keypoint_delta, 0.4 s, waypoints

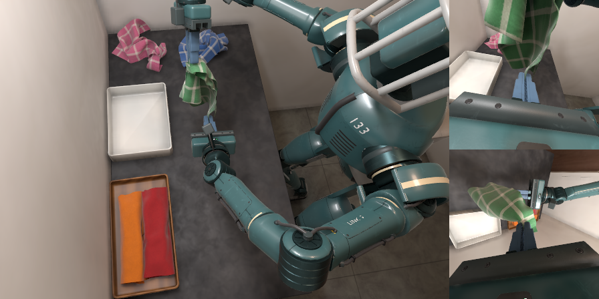R -36 667 546, 3 80 -60, 43 -55 -72, 4. L 5 851 477, -14 37 92, 99 5 13, 2. Camera 1063, 5 91 42, 100 -6 0

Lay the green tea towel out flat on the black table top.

R498505508504498497496501502 L514484490471517490463515481
